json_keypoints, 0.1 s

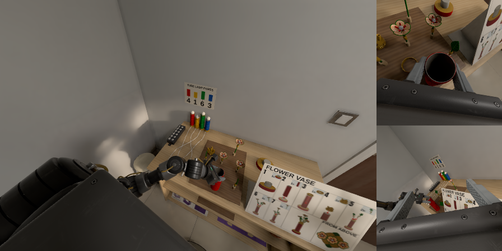R 500 -427 453, 53 85 -7, 79 -52 -33, 110. L 498 85 165, 59 -45 -67, -61 -79 0, 53. Base. Head 33 41. Camera 121 45 810, 63 41 -66, 54 -84 0
{"right": {"points": [437.0, -528.5, 461.5, 449.0, -393.1, 474.4, 551.4, -460.6, 431.0]}, "left": {"points": [427.2, 139.2, 245.3, 475.6, 56.3, 164.6, 519.8, 114.0, 164.6]}, "base": [0.0, 0.0, 0.000], "head": [0.571, 0.721]}

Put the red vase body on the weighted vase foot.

{"right": {"points": [436.9, -528.5, 461.6, 448.9, -393.2, 474.5, 551.3, -460.6, 431.2]}, "left": {"points": [428.0, 139.6, 260.0, 479.6, 60.6, 179.5, 517.7, 110.5, 179.5]}, "head": [0.568, 0.721]}
